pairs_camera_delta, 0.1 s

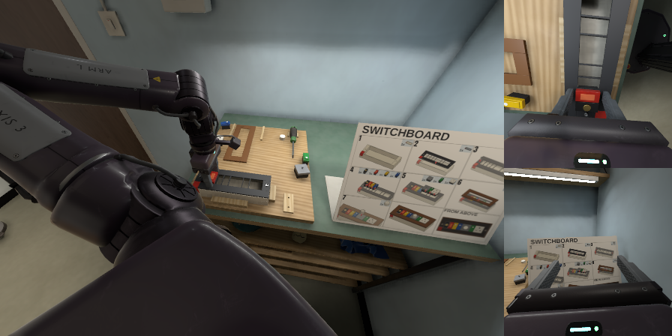R 443 91 215, 36 -63 69, 93 18 -32, 110. L -131 27 556, 0 68 73, -17 72 -67, 55. Base. Head 50 47. Camera 1365, 0 -68 -73

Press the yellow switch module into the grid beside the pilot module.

R: position x=+0 y=+0 z=+0 rotation rx=+0.1 ry=+0.0 rz=+0.0 | L: position x=-1 y=-15 z=-10 rotation rx=+0.4 ry=+0.0 rz=+0.0 grip=-1 | base forward=+0 left=+0 turn_left=+0.0
